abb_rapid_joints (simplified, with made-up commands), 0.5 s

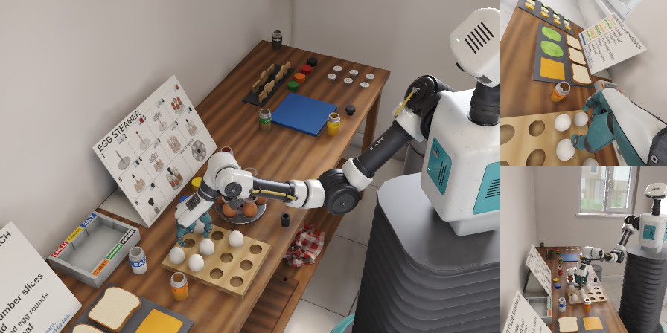R joints 39 -3 78 7 -79 -14, 634 -183 120, 0 0 -100, 96 27 0, 34, tips 15 13 124, 15 80 125, 7 44 74, -10 40 66, -21 39 59. Torso joints 325. Base. Camera 684 818 1268, -15 -73 -67, -98 21 -1
MoveAbsJ [39.2,-2.6,78.5,6.7,-78.8,-13.7], v10, fine, tool0;
g_MoveTo 33.8;
Set_thumb [14.9,13.2,124.2];
Set_index [14.5,80.3,125.4];
Set_middle [6.6,43.6,74.1];
Set_ring [-10.1,40.1,66.0];
Set_little [-21.2,39.5,59.3];
Set_torso [325.4];
Set_base [0.0,0.0,0.0];

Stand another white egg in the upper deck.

MoveAbsJ [37.4,-4.1,70.2,5.5,-68.8,-14.5], v150, fine, tool0;
g_MoveTo 33.6;
Set_thumb [15.1,13.2,124.3];
Set_index [14.5,80.5,125.4];
Set_middle [6.6,43.8,73.5];
Set_ring [-10.2,40.1,65.6];
Set_little [-20.9,39.5,59.3];
Set_base [0.0,-0.1,0.0];
